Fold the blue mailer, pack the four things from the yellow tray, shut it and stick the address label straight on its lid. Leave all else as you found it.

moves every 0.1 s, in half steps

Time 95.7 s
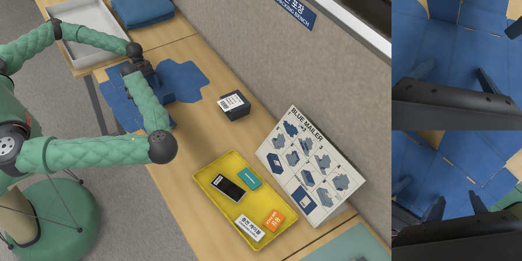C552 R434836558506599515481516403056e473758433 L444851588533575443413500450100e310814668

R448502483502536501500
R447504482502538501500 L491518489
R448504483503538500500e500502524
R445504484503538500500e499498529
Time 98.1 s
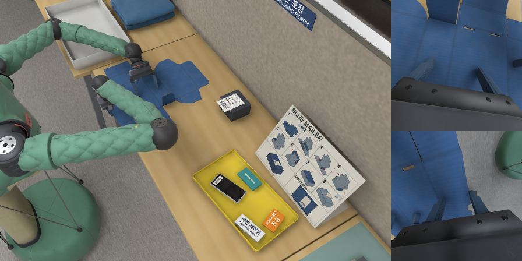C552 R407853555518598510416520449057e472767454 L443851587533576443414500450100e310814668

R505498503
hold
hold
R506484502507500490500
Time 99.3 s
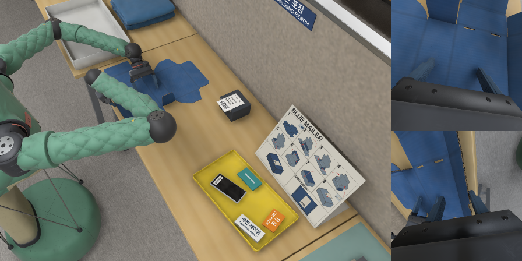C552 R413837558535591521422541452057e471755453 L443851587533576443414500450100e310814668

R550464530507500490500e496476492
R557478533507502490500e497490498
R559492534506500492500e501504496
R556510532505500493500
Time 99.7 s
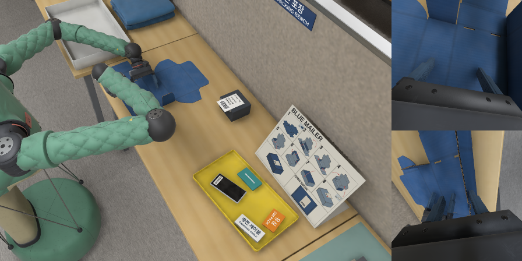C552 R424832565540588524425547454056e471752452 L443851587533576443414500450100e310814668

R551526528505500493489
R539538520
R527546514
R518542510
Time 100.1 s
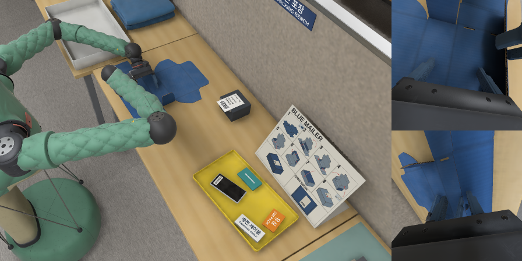C552 R432838570542587526426549455045e471757452 L443851587533576443414500450100e310814669

R513540506
R514540505e501526513
R510540502
hold
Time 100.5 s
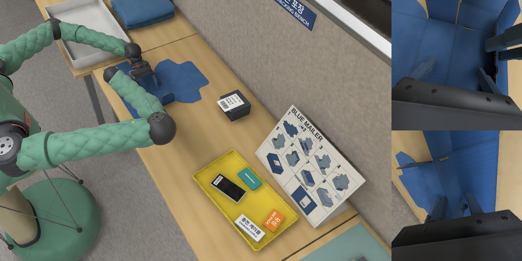C552 R433841571542587526426550455044e472758453 L443851587533576444414500450099e310814668

hold
R506530502
hold
hold
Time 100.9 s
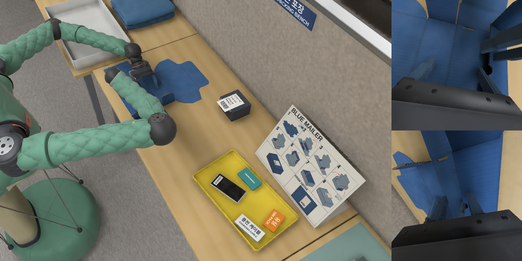C552 R435844572542587526426549455044e472759453 L443851587533576443414500450099e310814668

hold
R498512496
hold
R498514496
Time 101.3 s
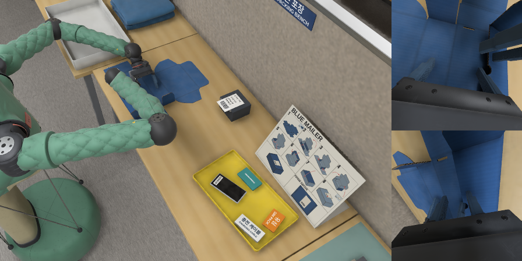C552 R435844572542587526426550455044e472759453 L443851587533576443414500450099e310814668

R500516497
R500518497
hold
R500518497
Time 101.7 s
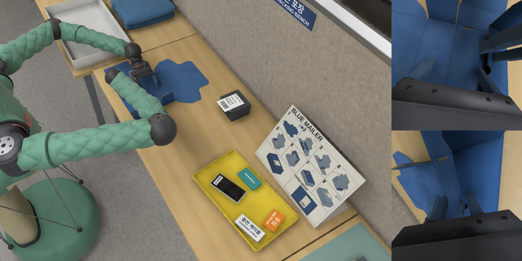C552 R435844572542587526426550455044e472760453 L443851587533576443414500450099e310814668

hold
R500520497
hold
R500522497
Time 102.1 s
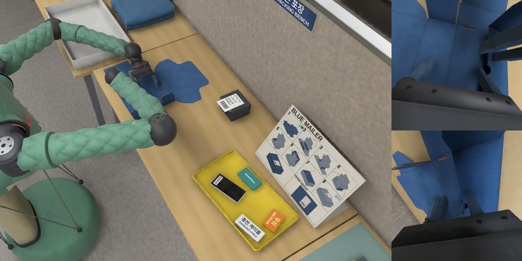C552 R435844572542587526426550455043e472760453 L443851587533576443414500450099e310814668

hold
hold
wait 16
R495498494493500510500
R487474491487500522500
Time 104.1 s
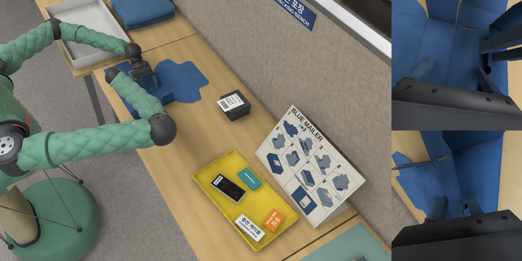C552 R434844572540588524425547454044e472759453 L443851587533576443414500450099e310814668

R474458482482500529500
R460450474482500529500
R455466471481500531500
R459488471481500531485e501508498
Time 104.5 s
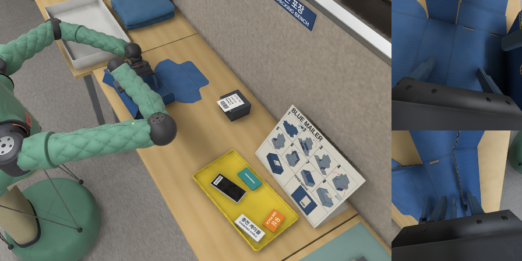C552 R428836568522597513418526449045e472756451 L443851587533576443414500450099e309814668

R460500470481500531500e503516495
R460502467482500529500e505522493
R459504461489500519500
R461506455
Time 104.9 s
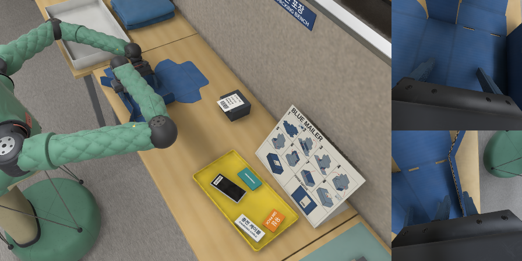C552 R419837561501600500415500448030e472759449 L443851587533576443414500450099e309814669

R475504458
R493498465
R503490475
R505480482
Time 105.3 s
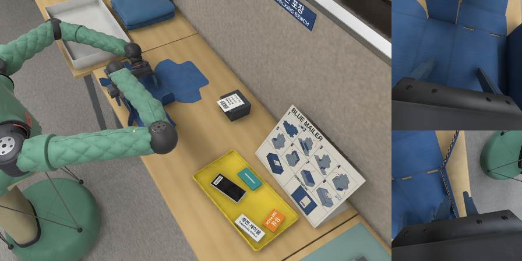C552 R416837554500600500415500448030e472759443 L443851587533576443414500450099e309814669

R509462484
R508448479500500500522
R496460451e498480454
R483484420
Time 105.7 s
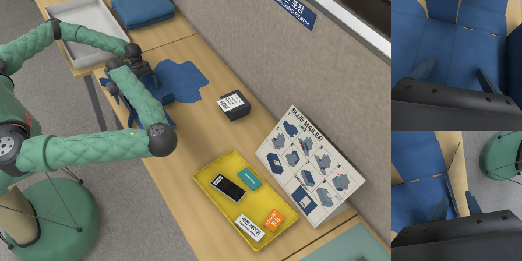C552 R417828548500600500415500448051e472754436 L443851587533576443414500450099e310814669

R477496403
R478500406
R482524429
R487552449e500534468
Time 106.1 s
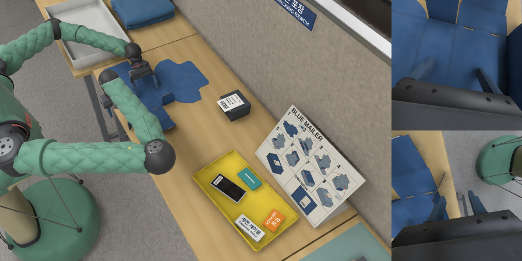C552 R413830529500600500415500448052e471756420 L443851587533576444414500450099e309814669

R492570473e503542492
R498576489e506546502
R503570495
R513558492
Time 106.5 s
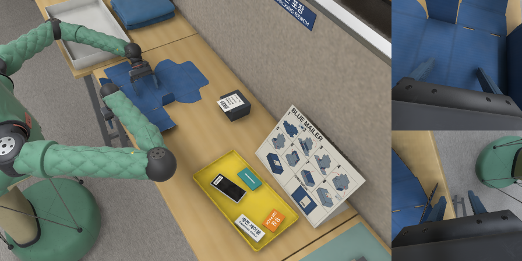C552 R412844526500600500415500448052e472765419 L443851587533576443414500450099e309814669

R538532488
R559512485
R569500495e495500462
R566498510e498494486
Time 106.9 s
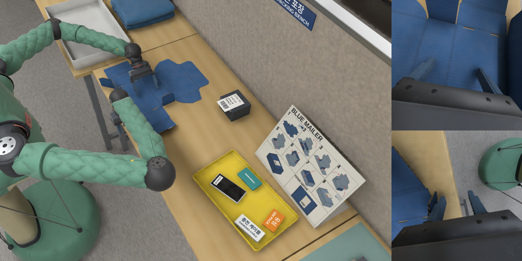C552 R421850524500600500415500448052e471767411 L443851587533576443414500450099e309814669

R558494526
R545492537
R533486547
R518480551
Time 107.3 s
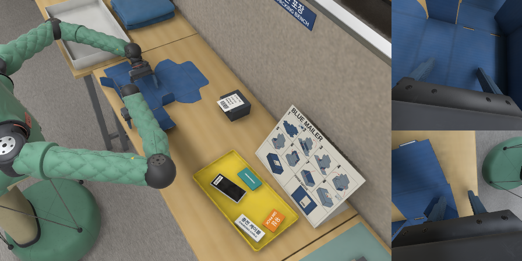C552 R433850530500600499415499447052e472766415 L443851587533576443414500450099e309814668

R503474551
R491474548
R481478541
R475482536500500500488e502490553
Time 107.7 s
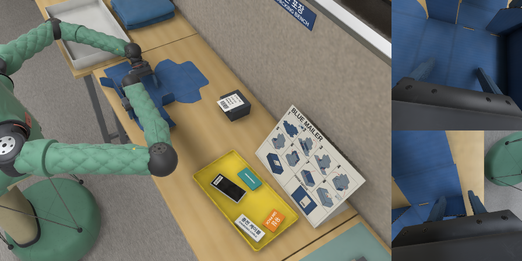C552 R433844542500600499415500448052e473764425 L443851587533576443414500450099e309814668

R473488532
R474492530501500498472
R470494525
R469496520
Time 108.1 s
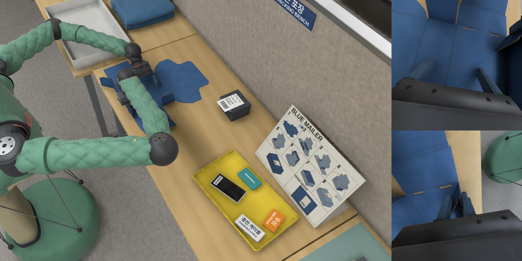C552 R427843549501600500415500448025e473762435 L443851587533576443413500450099e309814669

R481498509
R492500501
hold
R500498497499500502475
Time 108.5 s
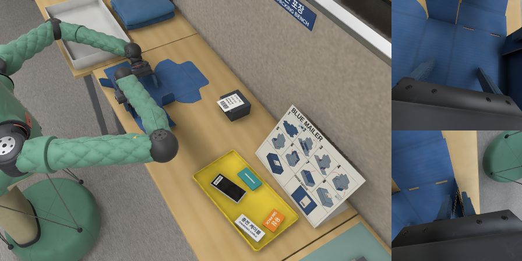C552 R424843550501600500415500448025e473762437 L443851587533576443413500450099e309814669

R500498497
hold
hold
hold
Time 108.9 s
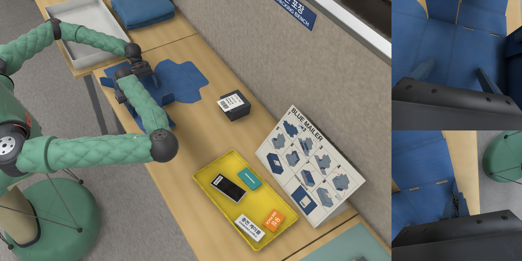C552 R424843550500600499415500448008e473762437 L443851587533576443413500450099e309814669

R500498497502500501500
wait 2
R503498500
R506498502500498500510
hold
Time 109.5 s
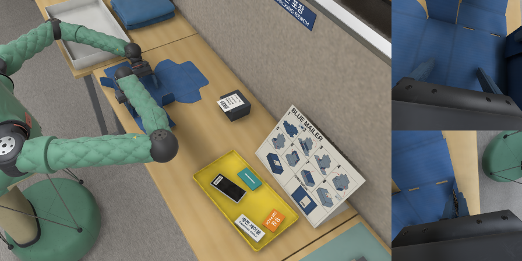C552 R425843550500600499414499448008e473763438 L443851587533576443413500450099e309814668

hold
hold
R501498498502500501497
hold
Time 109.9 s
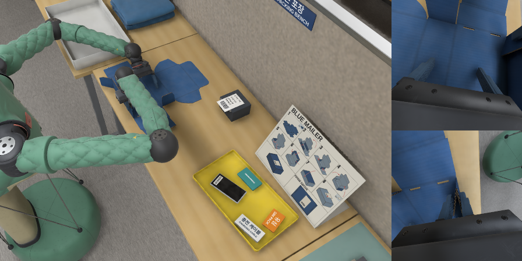C552 R425843551500600499415500448016e473763437 L443851587533576443413500450099e309814668

R500498497
hold
R501498498501500498514
R512498494
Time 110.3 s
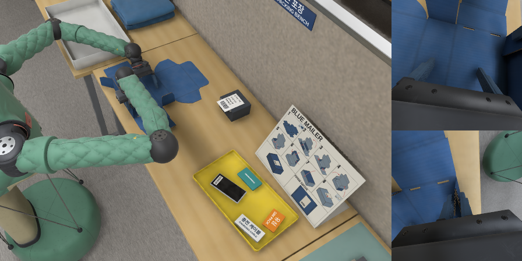C552 R426843551500600500415500448025e473763437 L443851587533576443413500450099e309814669

R524498490500500500522
R529496483
R528494478
R521488473
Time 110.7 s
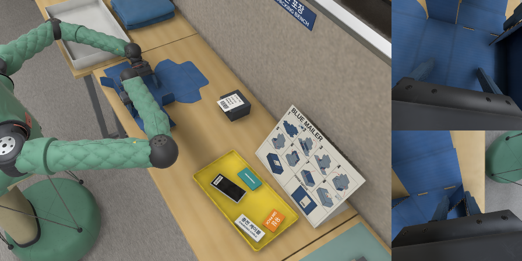C552 R431842547500600500415499448038e473763432 L443851586533576443414500450100e309814669

R518478471500500500497
R519460469e495478469
R517446473
R513436485
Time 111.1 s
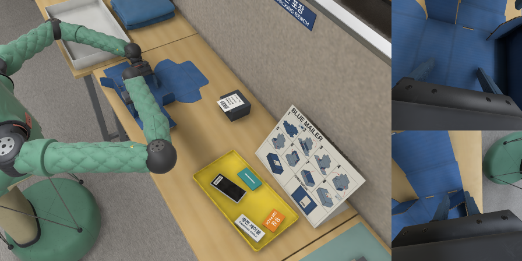C552 R435834542500600500415500448035e472759424 L443851586533575443414500450100e309814669

R512440501 L492512497
R517464534503500502500 L481488521505502503500
R524488563509500504540 L462460547508502506460
R524500578511500505540 L451434556516500509460
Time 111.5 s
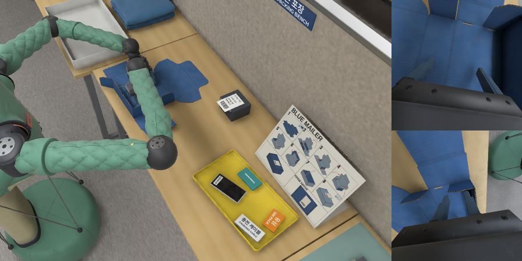C552 R440828551497600504415500448039e472757426 L438846593531579446413499450098e305811670

R525506576513500506540e506524551 L439426545525500513460
R527518570513500506540 L427430524530500516465
R527530566513500506528 L418438506531498519500
R525546562513500506500 L410446496531498519500e488444511
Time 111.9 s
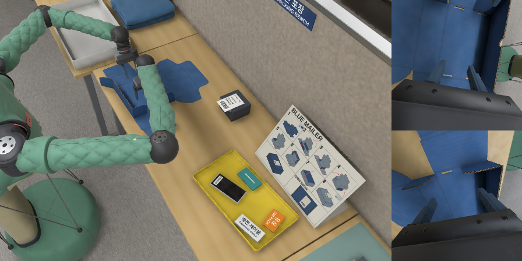C552 R445833567492599512415499448100e473762436 L422832598521591464414500449052e299798674

R524554556513500506500 L405452489531500519500
R522558549513500506500 L405470479529500518500
R519560545513500506500 L401488467529498518500
R514552532509500504500 L400496462531498519500
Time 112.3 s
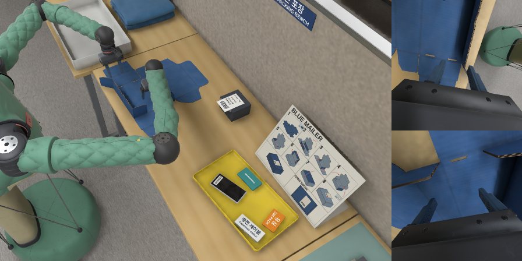C552 R450846578487597520415499448100e474773442 L401828593510598485415501448052e295789676

R508542516506500502500 L401498460528500520500e514482500
R502532504 L401500460521500515500e506486499
R498526499e499518512 L404504462515500510500e488494504
R497522498 L420526468508500506500e482508502
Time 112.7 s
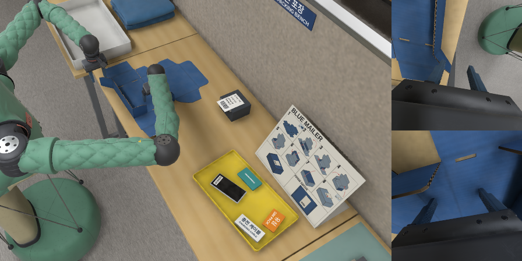C552 R451852579487597522415500448100e474778444 L381829586501600499415501448052e294785676

R500520497 L441552476
R500522497 L470572487
L491578496
L499572504
